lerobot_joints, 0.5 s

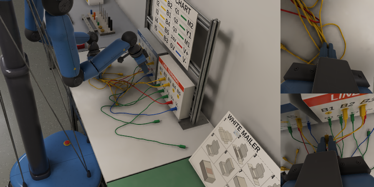R joints -15 -1 114 -6 -89 14, 498 -127 179, 43 1 -90, 0 -100 -1, 11. L joints 1 -18 97 37 -83 -98, 308 86 24, -2 -59 -81, -100 3 0, 5. Torso joints 789. Base. Camera -97 -1372 1182, 32 69 -65, 92 -38 5
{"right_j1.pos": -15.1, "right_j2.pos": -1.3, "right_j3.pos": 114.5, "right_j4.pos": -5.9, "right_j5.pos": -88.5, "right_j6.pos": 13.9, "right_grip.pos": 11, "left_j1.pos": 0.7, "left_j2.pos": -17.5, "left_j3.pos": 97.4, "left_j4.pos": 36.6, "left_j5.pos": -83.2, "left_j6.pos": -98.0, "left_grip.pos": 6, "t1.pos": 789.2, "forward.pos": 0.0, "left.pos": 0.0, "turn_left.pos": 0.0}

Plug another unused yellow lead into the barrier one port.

{"right_j1.pos": -11.6, "right_j2.pos": 2.1, "right_j3.pos": 106.6, "right_j4.pos": -4.7, "right_j5.pos": -83.8, "right_j6.pos": 11.0, "right_grip.pos": 0, "left_j1.pos": 0.7, "left_j2.pos": -17.6, "left_j3.pos": 97.6, "left_j4.pos": 36.4, "left_j5.pos": -83.3, "left_j6.pos": -97.9, "left_grip.pos": 0, "t1.pos": 789.2, "forward.pos": 0.2, "left.pos": 0.1, "turn_left.pos": 0.0}
